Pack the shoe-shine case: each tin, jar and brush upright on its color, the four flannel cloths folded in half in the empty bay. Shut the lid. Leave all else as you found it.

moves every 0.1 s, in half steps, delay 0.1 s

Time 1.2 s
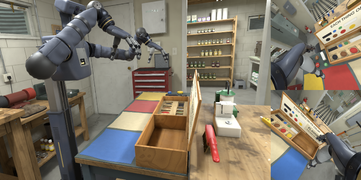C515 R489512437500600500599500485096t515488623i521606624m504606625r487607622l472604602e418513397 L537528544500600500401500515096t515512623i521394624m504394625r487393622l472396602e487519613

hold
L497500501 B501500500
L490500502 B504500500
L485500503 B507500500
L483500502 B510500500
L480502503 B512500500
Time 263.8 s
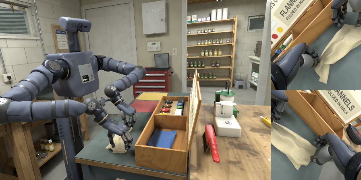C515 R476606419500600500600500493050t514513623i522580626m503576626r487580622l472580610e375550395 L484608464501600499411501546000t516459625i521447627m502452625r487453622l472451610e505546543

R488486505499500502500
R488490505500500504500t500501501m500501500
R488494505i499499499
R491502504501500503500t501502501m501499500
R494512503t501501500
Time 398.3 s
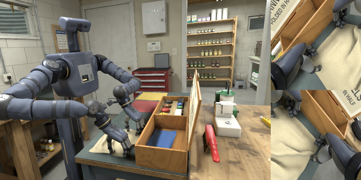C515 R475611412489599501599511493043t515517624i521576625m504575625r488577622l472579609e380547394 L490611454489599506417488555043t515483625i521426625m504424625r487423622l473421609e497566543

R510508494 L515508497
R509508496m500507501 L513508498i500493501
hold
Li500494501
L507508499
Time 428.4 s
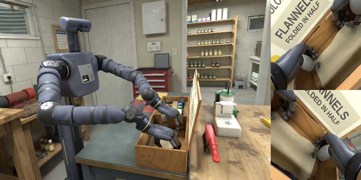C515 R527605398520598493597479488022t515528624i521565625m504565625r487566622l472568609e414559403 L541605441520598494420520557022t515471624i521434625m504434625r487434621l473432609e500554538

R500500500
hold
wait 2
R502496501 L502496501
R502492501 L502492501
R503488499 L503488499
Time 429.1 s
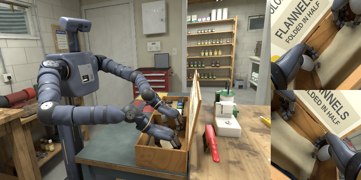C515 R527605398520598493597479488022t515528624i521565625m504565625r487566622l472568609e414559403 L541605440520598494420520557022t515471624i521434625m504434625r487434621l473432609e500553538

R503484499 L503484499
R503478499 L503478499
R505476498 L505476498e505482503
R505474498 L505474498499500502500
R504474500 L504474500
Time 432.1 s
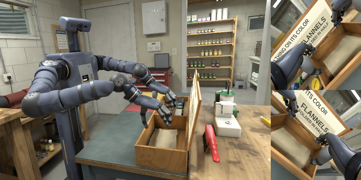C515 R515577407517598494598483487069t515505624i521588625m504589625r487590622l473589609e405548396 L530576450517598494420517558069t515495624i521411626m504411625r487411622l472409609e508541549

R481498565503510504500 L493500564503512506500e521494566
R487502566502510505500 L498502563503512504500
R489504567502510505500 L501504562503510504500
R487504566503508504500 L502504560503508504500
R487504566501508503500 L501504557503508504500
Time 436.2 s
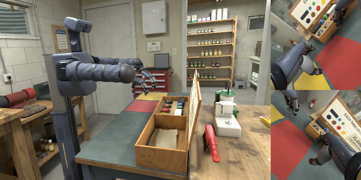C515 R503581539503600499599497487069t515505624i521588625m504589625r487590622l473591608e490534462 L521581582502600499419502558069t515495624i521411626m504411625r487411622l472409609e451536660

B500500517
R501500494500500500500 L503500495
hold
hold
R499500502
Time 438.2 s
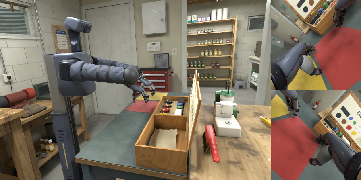C515 R504599541502600499599497490069t515505624i521588625m504589625r487590622l473591608e491540465 L520599584502600499417502556069t515495624i521411626m504411625r487411622l472409609e448543660

R501538498 L500538500
R500536500 L499536497
R500532500 L498532499
R500528500 L500528500
R500520500 L500522500
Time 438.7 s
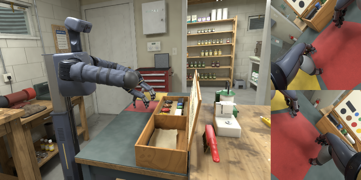C515 R504609541502600499599498489069t515505624i521588625m504589625r487590622l473591608e490544466 L520609584502600499417502556069t515495624i521411626m504411625r487411622l472409609e448547659

R501514498 L500514500
hold
hold
hold
R500502500 L500500500
R500504500 L500502500
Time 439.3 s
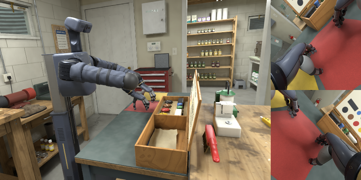C515 R504611541502600499599497489069t515505624i521588625m504589625r487590622l473591608e490545466 L520611584502600499417502556069t515495624i521411626m504411625r487411622l472409609e448548659

R498506499 L500504500
R498506499
hold
L500502500
R500506500 L500504500
Rt501500501
hold
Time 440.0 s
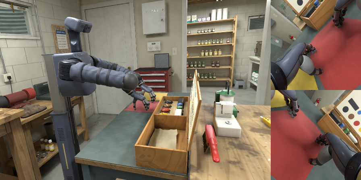C515 R504611541502600499599498489069t514505625i521588625m504589625r487590622l473591608e490546466 L520611584502600499417502556069t514495624i521411626m504411625r487411622l472409609e448548659

hold
Lt501500501
R501506498t501507500i500492500m500492500r500492500l500490501 Lt501490500i500507500m500508500r500508500l500510501
R504506497t501510500i500488500m500488500r500488500l500486501 L503504499t501487500i500511500m500512500r500512500l500514501
R505506498i500488500m500488500r500488500l500488500 L506504497t501489500i500511500m500512500r500512500l500512500
R509504496t500499500i500488500m500488500r500488500l500490500 L511504497t501502500i500512500m500512500r500512500l500510499
R512504495t501507500i500498500m500499500r500495500l500497500 L511504497t501497500i500501500m500501500r500504500l500502500
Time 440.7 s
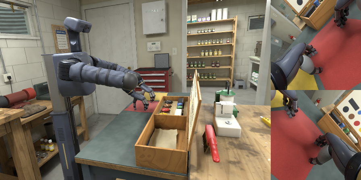C515 R504611541502600499599498489055t515506625i521576625m504577625r487578622l473577609e490546466 L520611584502600500417502556053t515491625i521422626m504423625r487423622l472423609e449548659

R512506495t501523498i500492499m500497499r500496500l500498500 L511504497t501483498i500506499m500502499r500503500l500501500
R509504496t500501500i500499500m500499500r500496500l500497500 L509504496t499491500i500505500m500504500r500503500l500502500
R511506497t500515500i500491499m500494499r500493500l500494500 L509504496t500491500i500507499m500504500r500506500l500505500
R511506497t501526495i499483496m500487498r500490500l500490500 L509506496t501480497i500514497m500510499r500508500l500508500
R509506496t500506499i500500501m500498500r500501500l500501500 L510506498t500498500i500501500m500502500r501500500l501500500
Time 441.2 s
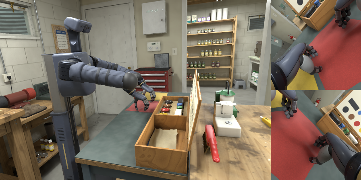C515 R506611541502600499599498489044t515510625i521567625m504570625r487568622l473570609e490545465 L522611583502600499417502556043t516488624i521431625m504429625r487431622l472429609e450549658

R512506495t501514498i500497500m500498500r500496500l500496500 L510506498t500485498i500503499m500502499r500503500l501503500
R511504497t500500501i501510502m500505501r500505500l500505500 L511504497t499496500i500496501m500499500r500499500l500499500
R509506496 L509506496t500482497i500505499m500503499r500505500l500505500
R509506496t499504501 L509504496t501474494i500510498m500506499
R509508496 Lt502473493i500511497m500506499r500504500l500504500
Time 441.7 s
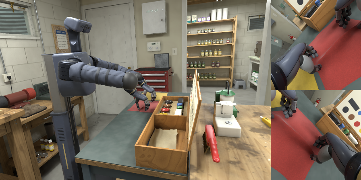C515 R507611540502600499599498489033t516520624i521568625m504569625r487569622l472571610e490545465 L523611583502600500417502556025t516476623i521437624m504434624r487435622l472433609e451549657

Rt498507500 Lt499507502i500492502m500496501r500494500l500494500
R505508496 L503502499i500487503
Rt499510499 Lt498519505i500487503
Rt498511499 Lt499509502m500497501
Rt498512498 Lt500507502i500496501
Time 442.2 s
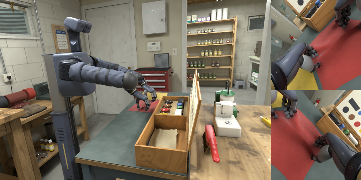C515 R508611540502600500599498489035t516519625i521569625m504569625r487570622l472572610e490545464 L524611583503600499417503556028t515473624i521430626m504431625r488430622l472428609e452549657

Lt500506501i500498500
Rt498513498 Lt500506501i500501500
Rt498513497 Lt500507501
Lt500508501i500501500m500499500r500499500l500499500
Rt499512497 L499506502t500518500i500491500m500490500r500490500l500491500
L496506503t500529498i500482499m500484500r500484500l500482500
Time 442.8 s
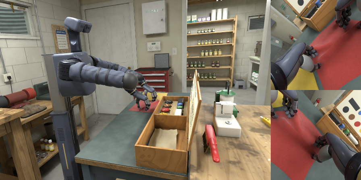C515 R508611540502600499599498489029t514526624i521569625m504569625r487570622l472572610e490545464 L524611582503600499417503556030t515475624i521430626m504430625r488429622l472427609e452549657

L493506505t500532497i500483499m500483500l501485500
Rt500506499 L493506505t501527497r500489500
L494506503t501517497i500496500l500497499
Rt500504499 L494504503
Rt501503500 L494504503t499492502i500505500m500502500r500507499l500506500
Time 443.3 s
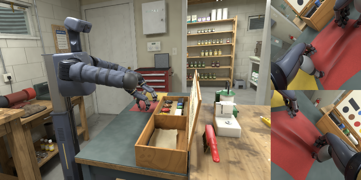C515 R508611540502600499599498489026t514528623i521569625m504569625r487570622l472572610e490545464 L523612583502600499417502556081t516507622i521412625m504413625r487412622l473410609e451549657

Rt501502500 L495504502t500480504i500509500m500505500
L495504502t500470503i500513500m500508500l500506500
Rt501501500 L496506503t501468501i500511499m500507499
Rt501500500 L497506501t501495500i500492500m500495500r500498501
L497506501t501500499r500492500l500492500
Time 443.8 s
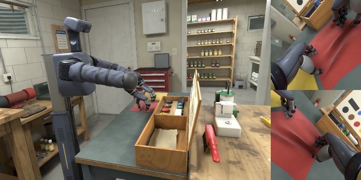C515 R508611540502600499599498489026t514528624i521569625m504569625r487570622l472572610e490545464 L520611584502600500417501556056t514493625i521425625m504419625r488418621l472417609e449548658

Rt501499501 L500506500r500493500
Rt502499501 L497504501t502503499i500496500
Rt501499501 L495504502t502503500
Rt501498500
Lt502504500
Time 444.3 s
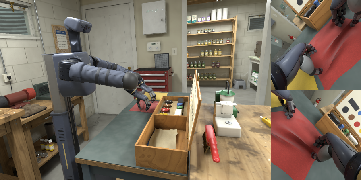C515 R508611539502600499599498489028t515527624i521569625m504569625r487570622l472572610e490545464 L520611584502600500417502556066t514493624i521411625m504411625r487411621l473411609e448548659

Lt502505500
Rt502498501 L497506501t503505500
Rt502497501 Lt503506501
hold
Lt504507500
hold
Rt501496501 Lt504508500
hold
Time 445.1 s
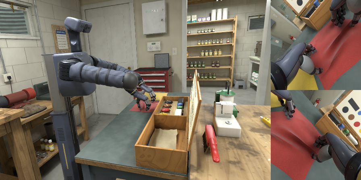C515 R509611539502600499599498489029t515525624i521569625m504569625r487570622l472572610e490544464 L520611584502600500417502556067t514494625i521411625m504411625r487411621l473411609e448548659

Lt504508500
L497508501499500502500
Rt501496501 L497508501501500503500t504508499
hold
Rt501495501 L497508501
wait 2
L497508501t503506499
hold
Lm499499500
Lt503505500
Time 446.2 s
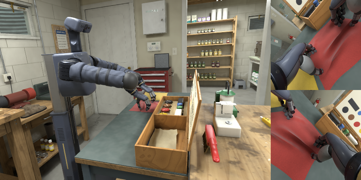C515 R509611539502600499599498489029t515525624i521569625m504569625r487570622l472572610e490544464 L520611584501600500417501556070t515496624i521411625m504411625r487411621l473411609e449548659

Rt501494500
Lt502503500i500502500m500501501r500502500l500501500
L499508502t501491500i500510500m500510500r500510500l500509500
Rt501494501 L502508501t500488500i500512500m500512500r500512500l500510500
L504508500t500487500i500512500m500512500r500512500
L505508498t500499500i500512500m500497500r500511500l499508499
Rt501494502 L507508499t500488500i500505500m500502500r500502500l500502500
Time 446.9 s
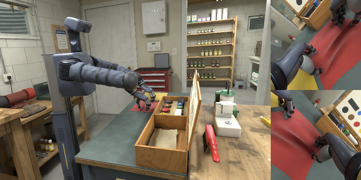C515 R509611539503600499599497489029t515525624i521569625m504569625r487570622l472572610e490545464 L520611584501600500417501556056t515492624i521423625m504420625r487424621l473421609e449548658

L507508499t501473497i500511498m500505499r500501500l500502500
L507508499t503460492i499516496m500512498r500498500l500499500
L510508498t503460491i499516496m500511498r500502500l500502500
Rt501493501 L511506497500500500500t503470490i499514496m500512498r500507500l500507500
Rt501493501 L507502499t501489496i500510498m500511499r500510500l500510500
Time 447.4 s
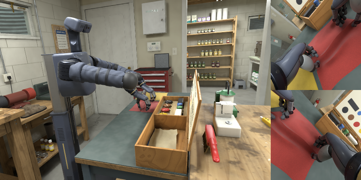C515 R509611539502600499599497489029t515525625i521569625m504569625r487570622l472572610e490544464 L522612583501600500417501556006t517456618i520441622m504429623r487427621l472425609e451549657

L506504501t500499500i500507499m500508500r500510500l500510500
L505504498t499503502i500505500m500504501r500508500l500508500
L507506499t498506503i500503500r500506500l500506500
Rt501493501 L507506499t498508504i500501501m500500501r500505500l500504500
L506506501t499508503r500504500l500504500
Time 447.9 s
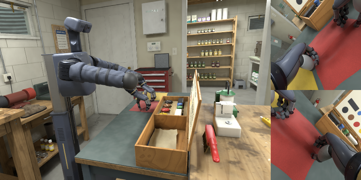C515 R509611539503600499599497489029t515525625i521569625m504569625r487570622l472572610e490544464 L523612583501600500417501556002t517458620i520444623m504439623r487440622l472438609e452549656

Lt499508503i500498502m500499502
hold
L501508503t499507503r500501500
Lt499505502m500499501r500502500l500501500
Rt501493500 Lm500499501l500502500
Lm500500501r500502500
hold
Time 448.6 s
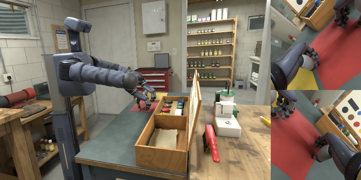C515 R509611539503600499599497489030t515525624i521569625m504569625r487570622l472572610e490545464 L524612582501600500417501556007t516464623i520445624m504440624r487446622l472444609e452549656

Rt500495501i500499500m500499500r500497500l500499500 Lt499504501i500498501
Rt500501501i500495500m500496500r500494500l500495500 L499508502t500494499i500503500m500502500l500501500
Rt500502500 L499506502t501483494i500509497m500505499
Rt500503500i500495500m500496500r500494500l500495500 L500502500t503472487i499516493m500509497r500501500
Rt500503500i500495500m500496500r500494500l500494500 L502500501t503472486i499516492m500509496r500502500l500502500
Ri500495500m500496500r500494500l500494500 L503498499i499517493r500503500
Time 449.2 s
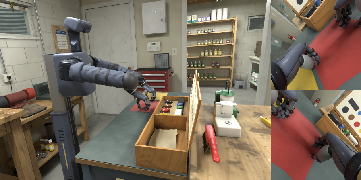C515 R508611540502600499599498489023t515527624i521564625m504565625r487564622l472567610e490545464 L524612582501600500417501556000t515459622i520446624m504445624r487446622l472445609e452549656

R501504498t501503500i500495500m500496500r500494499l500494500 Li502518493l501502500
R503502499t501504500i500495500m500496500r500494499l500494500 Lt506475487m501503499r500502500l501502500
Rt500505500i500495500m500496500r500494500l500494500 Lt505480490i503517493m501504499r500502500
R503500499i500495500m500496500r500495500l500494500 Ll500502500
R504500497t500502500i500494500m500496500r500495500l501494500 Lt501511505i504500501m499496503
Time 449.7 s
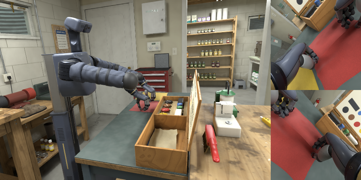C515 R508611540502600499599498489015t514528625i521556626m504559625r487553622l472556610e490544464 L524611582501600500417501556000t514453619i517447625m505447623r487450622l473448609e452549656

Ri500494500m500496501r500494500l501494500 Lt501505505i503505500m499500503r500503500l500503500
Rt500499500i500494499m500496500 Li502506499m500501502
R500500500i500495499m500495500 Lt501499502i501507498m500504500
Rm500494500l500499499 L500500500t501496500m500506499
Rm500495500 Lm500505500
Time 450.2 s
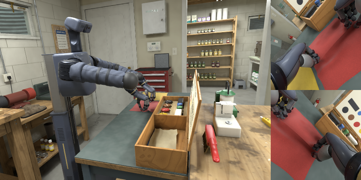C515 R509611539502600499599498489006t515529625i521548625m504552625r487547622l473550610e490544464 L524611582501600500417501556000t514457625i522449626m504448625r487453622l473451609e452549656

Rt500504500i500499500m500499500 Lt501495500m500505500
Rt501515496i499495498m500498498 Lt502486495i498509497m501503498
Rt503528490i498488494m501495496 Lt504473487i497516493m501507495
Rt504536483i497482491m501491495 Lt506462480i496523489m501512493
Lm501512494
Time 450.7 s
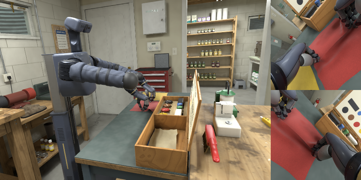C515 R509611539502600499599497489000t515533624i521546624m504549624r487547622l473549609e490544464 L524611582501600500417501556000t514452624i524450626m504449626r487453622l473451609e452549656

Lt505468483i494520490
Rt504535483
Rt504536483m501490495
hold
hold
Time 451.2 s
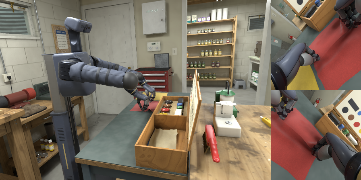C515 R509611539502600499599497489000t515533624i521546624m505549625r487547622l473549609e490544464 L524611582501600500417501556000t515450623i523451625m508448627r487453622l473451609e452549656

hold
Rt504536483
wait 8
L501502498
hold
hold
R500498500 L500500500
R500496500 L500498500
R500492500 L500494500
R500490500 L500490500
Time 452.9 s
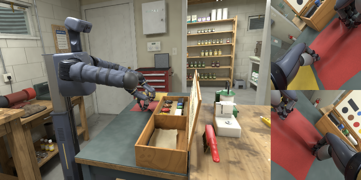C515 R509610539502600499599498489000t515534624i521546624m505549625r487547622l473549609e490544464 L524611582501600500417500556000t515450623i523451625m508448627r487453622l473451609e452549656

R500488500 L500486500
R501486498 L500484500
R501486498 L500486500
R498490499 L501488498
R498492499 L499492497
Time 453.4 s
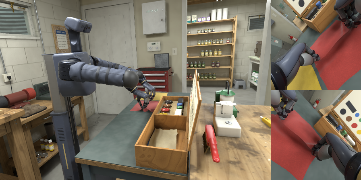C515 R509607539502600499599498489000t515534624i521546624m505549625r487547622l473549609e490542464 L525607582501600500417501556000t515450623i523451625m508448627r487453622l473451609e452548657

R500494500 L498494499
Lt500507501i498499500m496501498r500496500l500496500
hold
Lt500507501m497501499
Lt502495497i499505498m499503498
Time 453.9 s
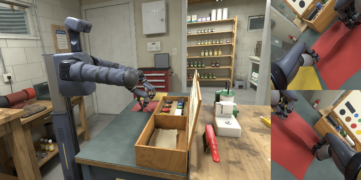C515 R509606539502600499599497489000t515534624i521546624m505549625r487547622l473549609e491541464 L524606582501600500417501556000t513453623i522449626m504448626r487450622l473447609e452548657

Lt502496498m500503499
Lt501501500i500501500m500501500
Lt501502500i500501500m500501500
Lt501502500i500501500
Lt501502500i500501500m500500499
Lt501502500
hold
Lt501500499
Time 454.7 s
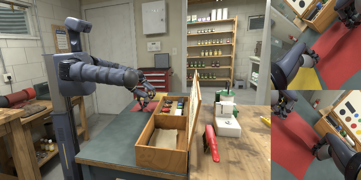C515 R509606539502600499599497489000t515534624i521546624m505549625r487547622l473549609e491541464 L524606582501600500417501556000t513455622i522450626m503449625r487449622l472447609e452548657

Lt500501500i501499501m499500501
Lt500505501i502493502m499496501r500496500l499497500
L497498496t500514502i501487502m499490502r500489500l500495500
L496498495500502500500t500519501i501484501m500489500r501491499l499487500
L494498494498504499500m500488500r500489500l500489500
L495498493t501508500i499493498m501492499r500493500l501492500
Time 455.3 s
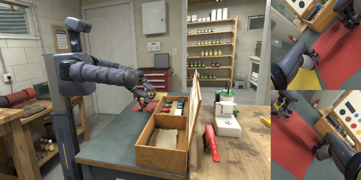C515 R509606539502600499599498489000t515534624i521546624m505549625r487547622l473549609e491541464 L524606582501600500418501557016t513469623i524438628m502439626r488440621l472438610e452548657

L493496492498502499500m501496500l501496500
L491496491498504499500t501500501i498499499r500498500
L491496491500504500500t501499501m501500500
L491498491500504500500i499501500
L491498491m500501499
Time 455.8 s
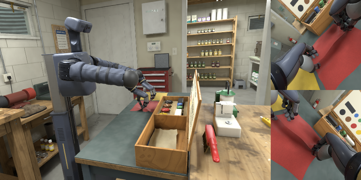C515 R509606539502600499599498489000t515534624i521546624m505549625r487547622l473549609e491541464 L522605579502600499419502559026t514474624i522433626m503433626r488434621l473432609e452548657

L490502493t501499500i499501499m500501499
L492504494
L494508494
L496510498
L498512499
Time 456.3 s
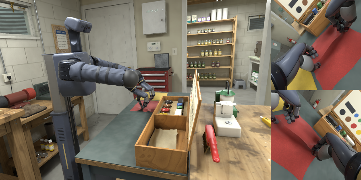C515 R509606539502600499599497489000t515534624i521546624m505549625r487547622l473549609e491541464 L520606578502600499420502560023t515472624i521434625m504434625r488434621l473432609e452548657

L500512500
L500512500
L500512500
L500510500
L500508500
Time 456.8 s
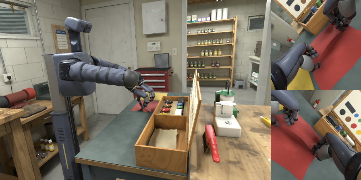C515 R509606539502600499599497489000t515534624i521546624m505549625r487547622l473549609e491541464 L520609577502600499420502560023t515472624i521434625m504434625r488434621l473432609e452550656

L500506500
hold
hold
L500500500
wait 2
Lt500496500i500503500m500505500r500505500l500505500
hold
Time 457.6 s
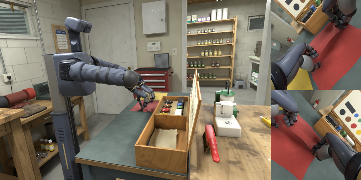C515 R509606539502600499599497489000t515534624i521546624m505549625r487547622l473549609e491541464 L520611577502600499420502560022t515472624i521435625m504435625r488435621l473433610e452550656

L498500499i500504500m500505500r500505500l500506500
Lt500497500i500504500m500505500r500505500l500506500
Lt500497500m500505500r500505500l500506500
Lt500497500i500504500m500505500r500505500l500506500
Lt500496500i500504500m500505500r500505500l500506500
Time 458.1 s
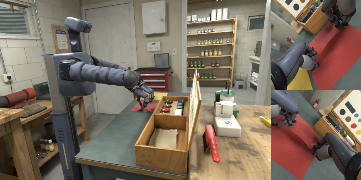C515 R509606539502600499599497489000t515534624i521546624m505549625r487547622l473549609e491541464 L520611577502600499420502560011t515467624i521440625m504443625r488442622l472442610e452550656

Li500504500m500505500r500505500l500506500
Lt500496500i500504500m500505500r500505500l500506500
L500500500t500496500i500504500m500505500r500505500
Lt500496500i500504500m500505500r500505500
Lt500496500i500505500m500504500r500504500
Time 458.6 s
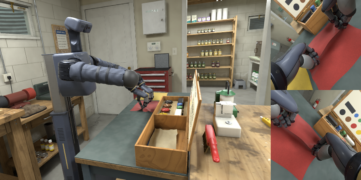C515 R509606539502600499599498489000t515534624i521546624m505549625r487547622l473549609e491541464 L520611577502600499420502560000t515462624i521446626m504450626r487451622l472450610e452550656

Lt500495500i500505500
Lt500493500i500506499
Lt500492499i500507498
Lt501489497m501504498
Lt502476490i498514495m501508496
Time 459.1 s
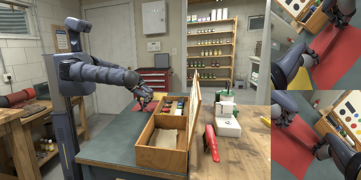C515 R509606539502600499599497489000t515534624i521547624m505549625r487547622l473549609e491541464 L520611577502600499420502560000t515461626i522448626m503451627r488453622l472451610e452550656

Lt504464482i497521491m502511494
Lt504462479i497523489m502512493
L499502502
hold
L497502501
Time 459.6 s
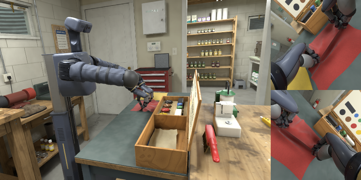C515 R509606539502600499599497489000t515534624i521547624m505549625r487547622l473549609e491541464 L519611577502600498420502560000t515459625i522447626m502453626r488453622l472451610e452550656

L498502504500502500500
Lt504465481m503510494
L499502502
hold
hold
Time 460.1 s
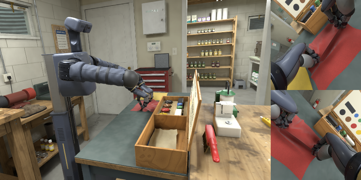C515 R509606539502600499599497489000t515534624i521547624m505549625r487547622l473549609e491541464 L519611578502600498420503561000t516458624i522447626m503452626r488453622l472451610e451550656

hold
hold
hold
hold
hold
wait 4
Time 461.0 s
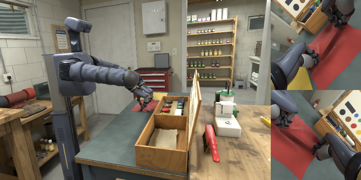C515 R509606539502600499599497489000t515534624i521547624m505549625r487547622l473549609e491541464 L519611578502600498420503561000t516457624i522446627m503452626r488453622l472451610e451550656

hold
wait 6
L500498500
R500498500 L500496500
L500492500
R500496500 L500488500
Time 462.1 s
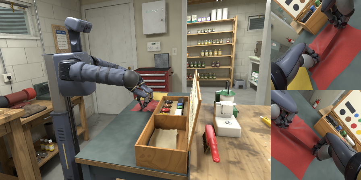C515 R509606539502600499599498489000t515534624i521547624m505549625r487547622l473549609e491541464 L519611578502600498420502561000t516457624i522447627m503452626r488453622l472451610e451550657

R498494499 L500486500
R498494499 L500484500
R500494500 L500482500
R500492500 L500482500
R500490500 L500484500
